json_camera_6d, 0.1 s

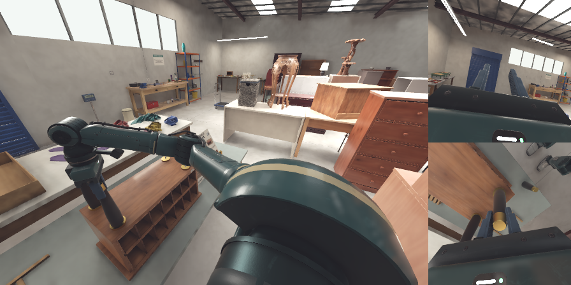R -359 156 462, 0 88 48, 45 43 -78, 26. L -556 36 -60, -72 -65 24, 58 -39 72, 42. Base. Head -60 29. Camera 784, 0 -88 -48
{"right": {"position": [-0.359, 0.156, 0.462], "rotation": [0.892, -0.216, 0.398, 0.453, 0.430, -0.781], "gripper": 0.026}, "left": {"position": [-0.556, 0.036, -0.060], "rotation": [0.372, -0.656, -0.656, 0.582, -0.386, 0.716], "gripper": 0.042}, "base": [0.000, 0.000, 0.000], "head": [-1.047, 0.499]}

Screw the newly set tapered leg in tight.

{"right": {"position": [-0.360, 0.156, 0.462], "rotation": [0.832, -0.264, 0.487, 0.554, 0.401, -0.729], "gripper": 0.038}, "left": {"position": [-0.556, 0.036, -0.061], "rotation": [0.372, -0.656, -0.657, 0.582, -0.387, 0.716], "gripper": 0.042}, "base": [0.000, 0.000, 0.000], "head": [-1.044, 0.499]}
